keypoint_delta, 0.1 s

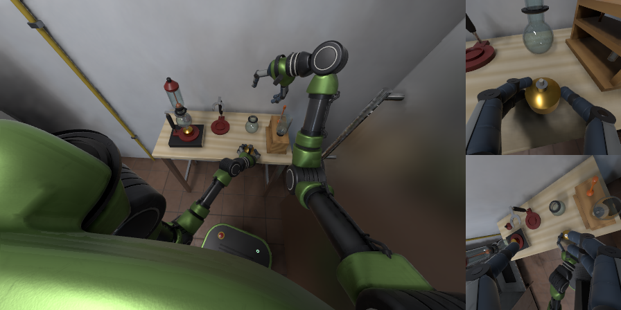R 124 379 519, -26 89 38, 85 40 -35, 76, tips 0 -47 146, 12 46 147, -12 46 147. L 92 726 485, 17 48 86, 95 15 -27, 47, tips 0 34 146, 12 -25 147, -12 -33 147. Camera 751, 0 85 52, 100 0 0

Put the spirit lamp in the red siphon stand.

R500500500496498502504502499t500500500i500500500m500500500 L500500500481497505519503495t500486497i500511497m500512498
